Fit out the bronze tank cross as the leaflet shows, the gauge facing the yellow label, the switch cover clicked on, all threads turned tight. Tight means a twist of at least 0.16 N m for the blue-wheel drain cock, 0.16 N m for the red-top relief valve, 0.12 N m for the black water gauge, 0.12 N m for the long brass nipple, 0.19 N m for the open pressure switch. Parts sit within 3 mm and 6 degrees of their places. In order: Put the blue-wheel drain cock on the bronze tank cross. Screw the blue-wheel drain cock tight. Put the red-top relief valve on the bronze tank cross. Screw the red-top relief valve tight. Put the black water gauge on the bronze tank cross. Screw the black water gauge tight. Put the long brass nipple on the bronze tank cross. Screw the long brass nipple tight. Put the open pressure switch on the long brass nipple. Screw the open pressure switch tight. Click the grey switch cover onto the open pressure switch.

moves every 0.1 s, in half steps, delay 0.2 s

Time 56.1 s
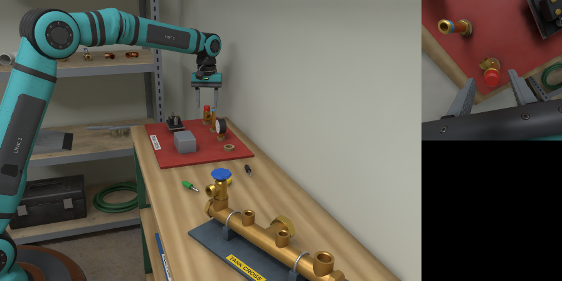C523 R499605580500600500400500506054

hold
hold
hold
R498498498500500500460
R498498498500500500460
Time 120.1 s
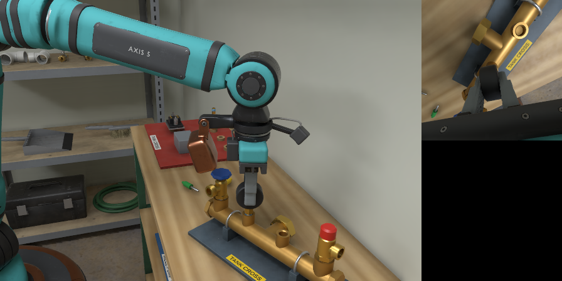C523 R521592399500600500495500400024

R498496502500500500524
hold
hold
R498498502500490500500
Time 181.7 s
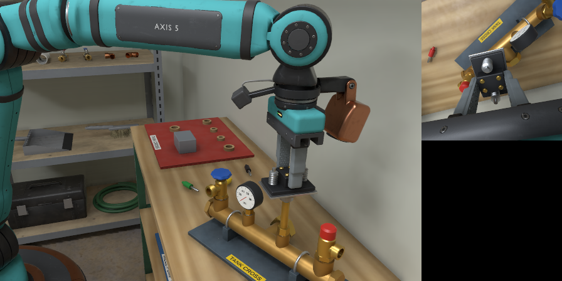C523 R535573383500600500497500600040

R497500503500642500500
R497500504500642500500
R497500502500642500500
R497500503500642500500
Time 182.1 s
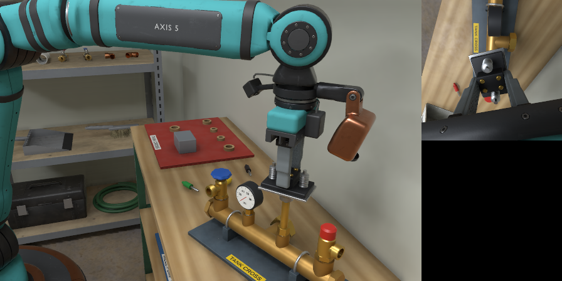C523 R535573383500600500561500579040

R498500503500642500500
R497500501500642500500
R498500502500642500500
R498500502500640500500
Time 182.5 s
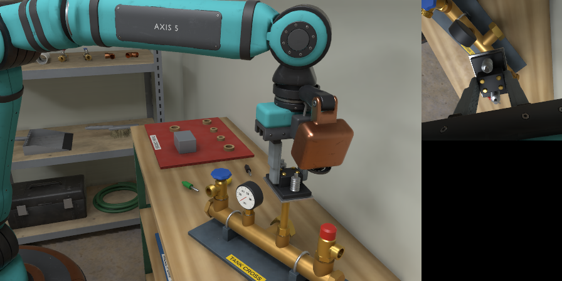C523 R535573383500600500599500512040

R499500502500640500500
R499500503500640500500
R498500501500642500500
R499500502500642500500
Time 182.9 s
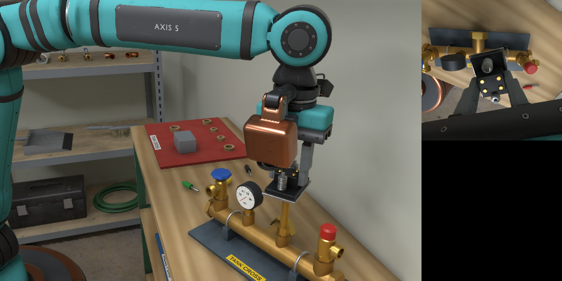C523 R535573383500600500573500431040

R499500502501634498500
R499500502500598500500
hold
R498500502500522500500
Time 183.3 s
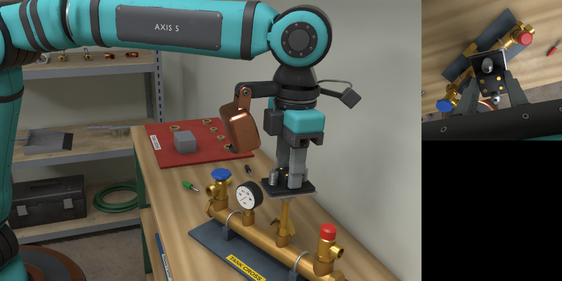C523 R535573383500600500513500401040

hold
hold
hold
R498496502
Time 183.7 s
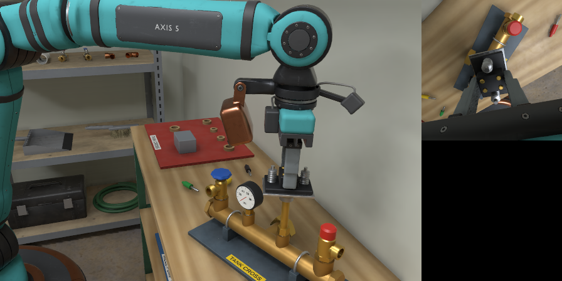C523 R535573383500600500488500401040

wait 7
R498496502500500500540
R498496502500500500540
R498496502500500500540
R498498500500500500540
R496498500500500500529
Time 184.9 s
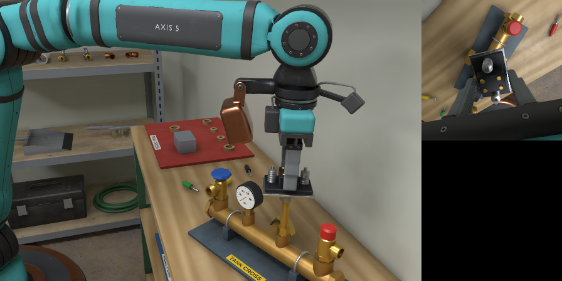C523 R535573383500600500488500401063

hold
R498498502500490500500
R498504502500454498500
R498510502500414498500
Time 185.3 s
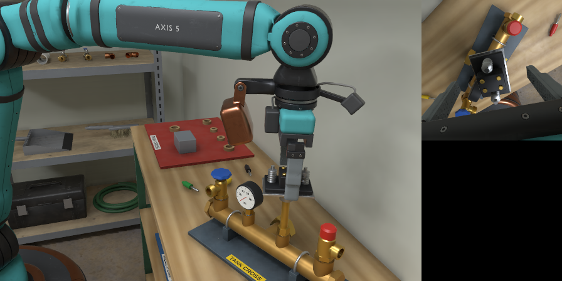C523 R535573383500600500488500401110

R498514502500382500500
R498514502500366500500
R500512502500362500500
R499512502500360500500
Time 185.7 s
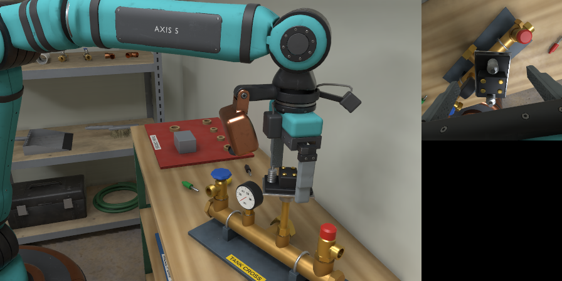C523 R535574383500600500525500403110

R498512503500360500500
R497512503500360500500
R497508502499360498500
R496502501499360498500
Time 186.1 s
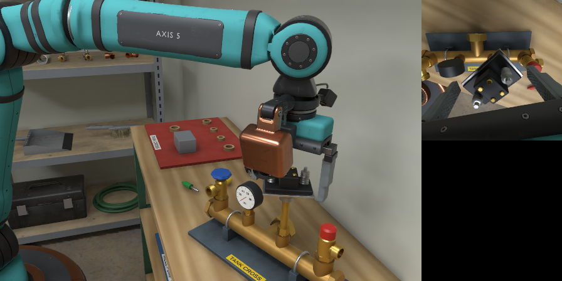C523 R535577383499600500586501448110

R498498500500360498500
R498496502500360500500
R498498501500360500500
R497498501500360500500
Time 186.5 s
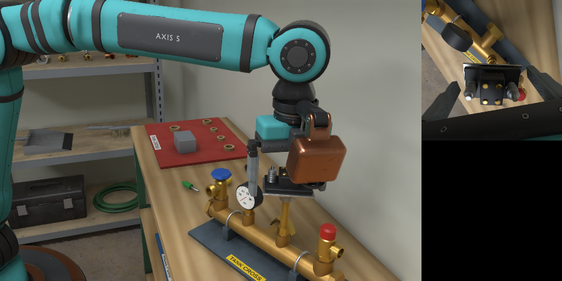C523 R535578383500600500597500524110

R497498500501360498500
R499496501501360499500
R498496501500360500500
R499496503500360500500
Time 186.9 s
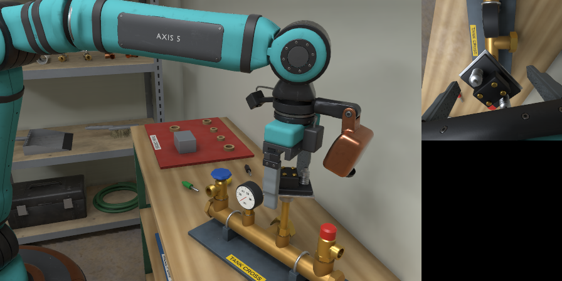C523 R535578383499600500552500586110

R498496502500360500500
R498498502500360500500
R498498501500360500500
R497498501500360500500
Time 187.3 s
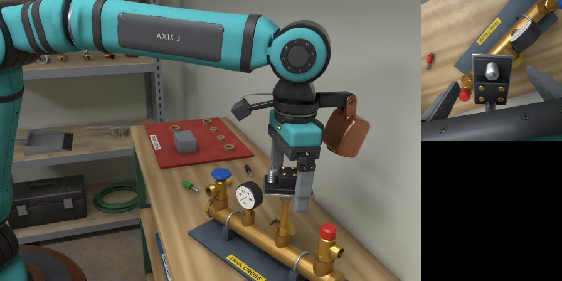C523 R535578383500600500466500594110

R497496500500360500500
R499496501500368500500
R498496501500404500500
R499496503500446500500
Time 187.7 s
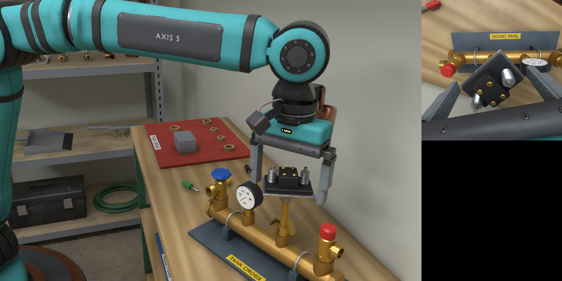C523 R535578383500600499414500551110

hold
hold
hold
hold
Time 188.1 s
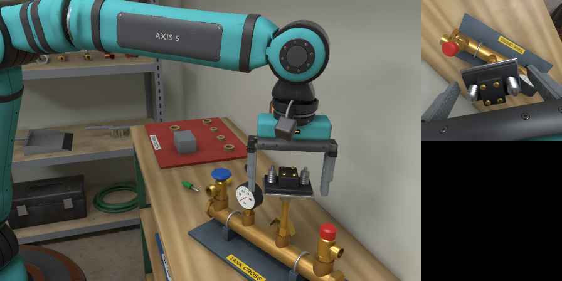C523 R535578383500600500401500511110

R496498502500500500462
hold
hold
hold
hold
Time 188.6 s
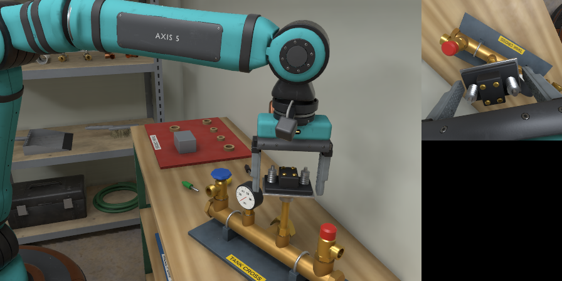C523 R535578383500600500401500511085

hold
R498496500500524500500
R498496500500566500500
R498496500500606500500
R498496500500628500500
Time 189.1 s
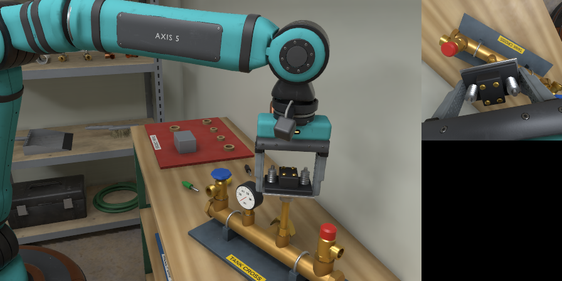C523 R535578383500600500401500517084

R498496501500636500500
R497496502500638500500
R497496503500640500500
R496496502500640500500
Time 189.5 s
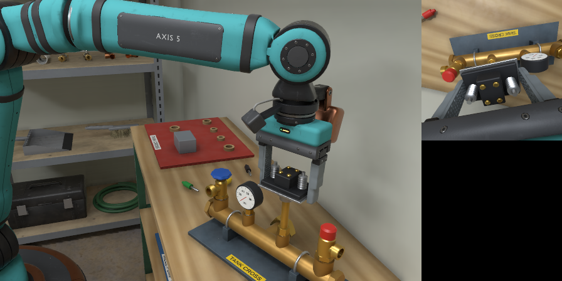C523 R535578383500600500435500576084

R497496501500640500500
R498496502500640500500
R498496502500640500500
R496496503500640500500
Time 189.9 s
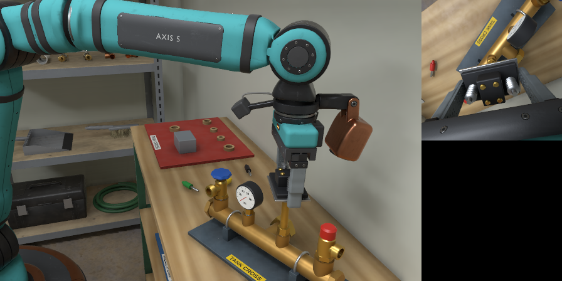C523 R535578383500600500508500600084

R497496503500640500500
R497496502500640500500
R497496503500640500500
R498496503500640500500
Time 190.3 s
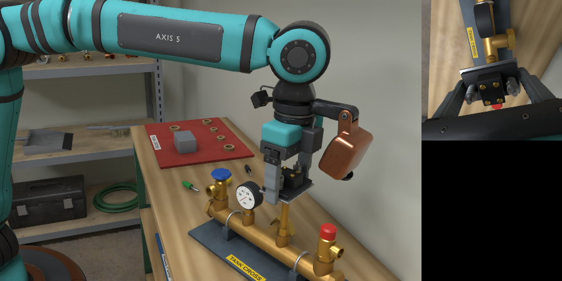C523 R535578383500600500576500565084

R498496504500640500500
R497498503500640500500
R498498502500640500500
R498498502500640500500
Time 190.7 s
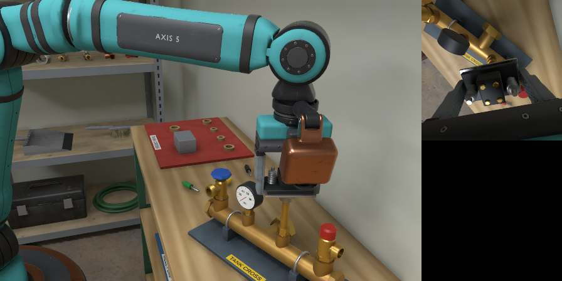C523 R535579383500600500598500483084

R499498503500640500500
R499498503500640500500
R499498501500640500500
R499498502500640500500
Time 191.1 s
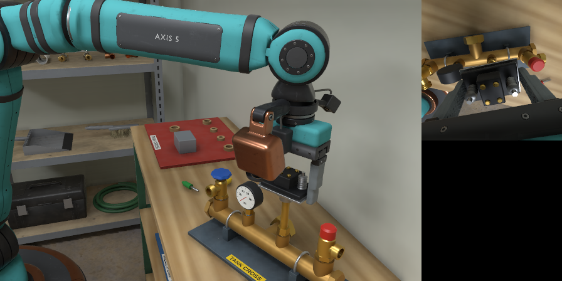C523 R535579383500600500565500424084

R499498502500618500500
R500496502500576500500
hold
hold
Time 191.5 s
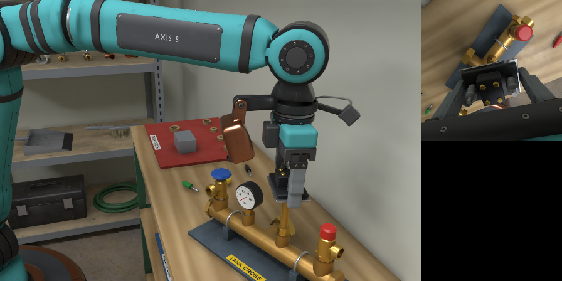C523 R535579383500600500498500400084

hold
hold
R498496502
hold
hold
hold
R498496502500500500500
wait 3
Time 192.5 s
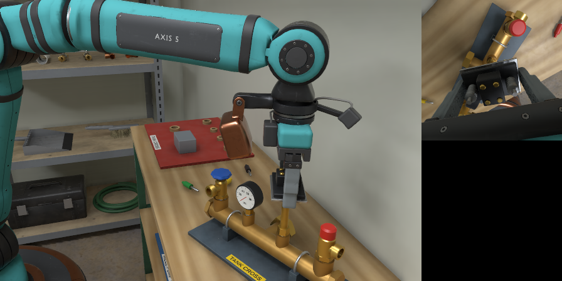C523 R535579383500600500488500401084

R498496502500500500526
hold
hold
hold
hold
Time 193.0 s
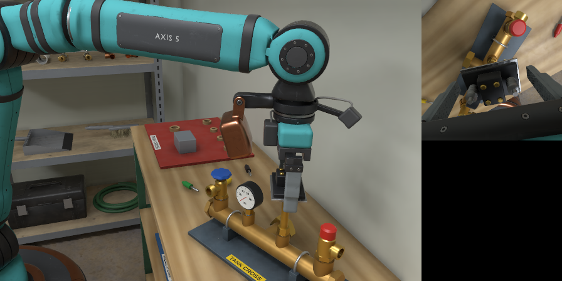C523 R535579383500600500488500401110

R498498500500472500500
R498498502500430500500
R498498502500390500500
R498498502500370500500
R498496502500362500500
R497496501500360500500
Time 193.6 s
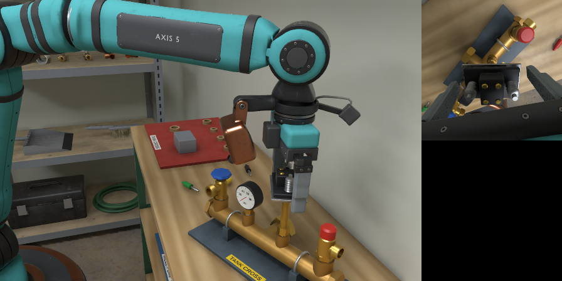C523 R535579383500600500517500402110

R497496501500360500500
R496498502499360499500
R497498502499360498500
R497498503499360498500
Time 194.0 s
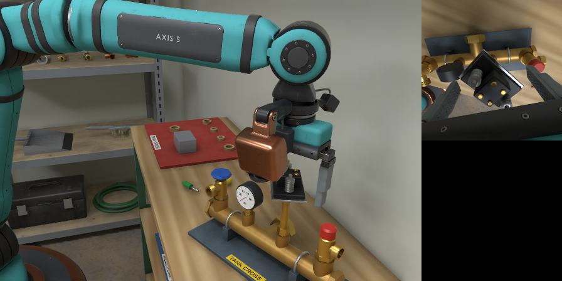C523 R535579383499600501581501442110

R499496502500360500500
R498496502500360500500
R498496502500360500500
R497496501501360498500
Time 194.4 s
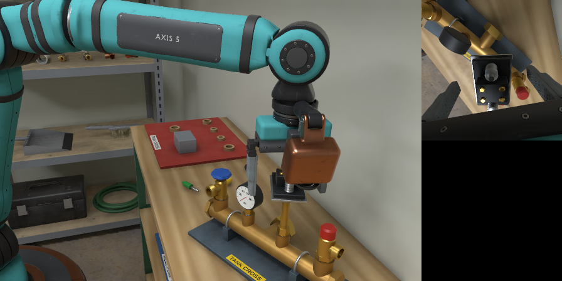C523 R535579383500600500599500516110

R497496501501360498500
R497498500500360500500
R498498501500360500500
R499498503500360500500
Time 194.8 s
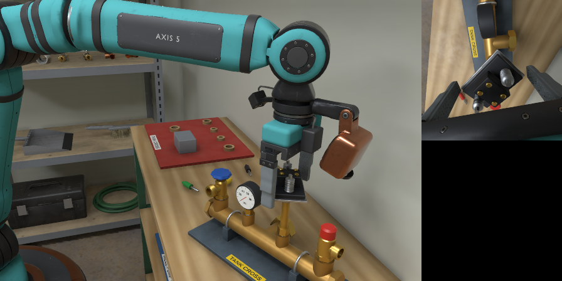C523 R535579383500600500558500581110

R499496502500360500500
R498496502500360500500
R498496502500360500500
R497498501500360500500
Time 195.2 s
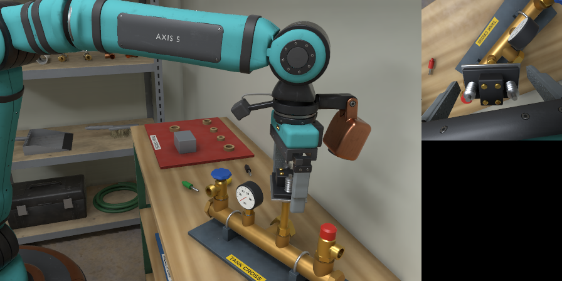C523 R535579383500600500483500599110

R497498501500360500500
R497496500500360500500
R498496501500388500500
R498496501500430500500
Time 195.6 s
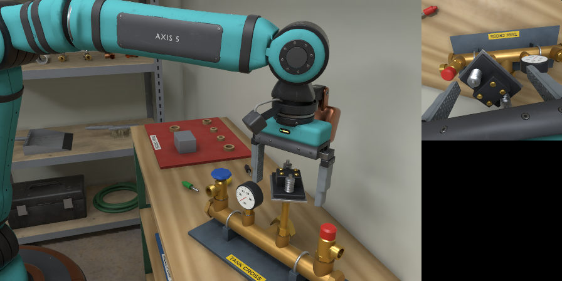C523 R535579383500600499413500550110

hold
hold
hold
hold
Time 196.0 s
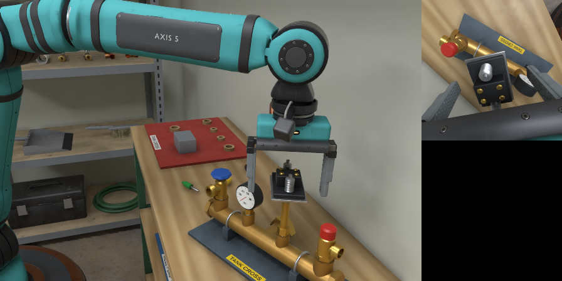C523 R535579383500600500401500512110

R498496502500500500460
R498496502500500500460
R498498502500500500460
R498498502500500500465
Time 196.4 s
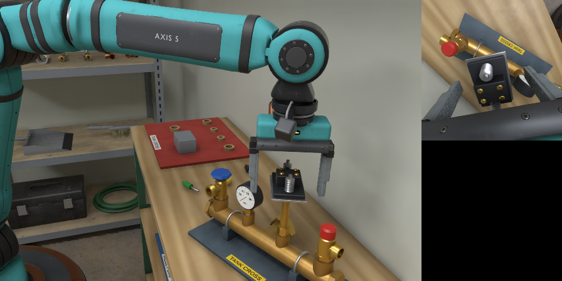C523 R535579383500600500401500511091

hold
hold
R496498502500510500500
R496498502500548500500
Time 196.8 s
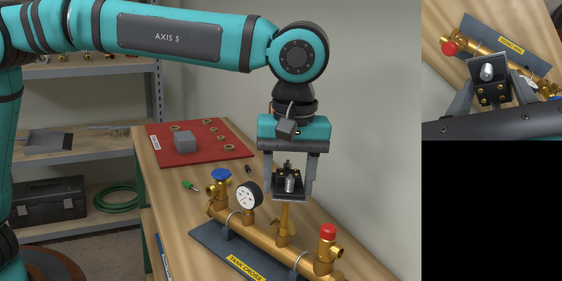C523 R535579383500600500401500511057

R496498502500590500500
R496498503500622500500
R496498501500636500500
R496498502500640500500
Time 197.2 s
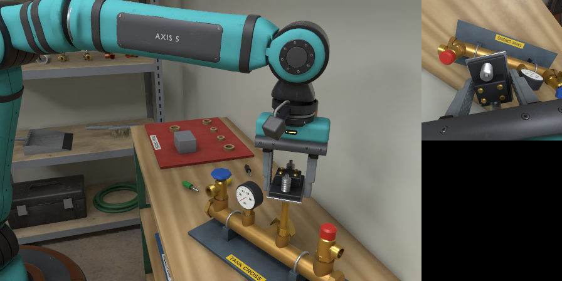C523 R535579383500600500412500547057

R497498503500640500500
R497498503500640500500
R496498503500642500500
R497498501500642500500
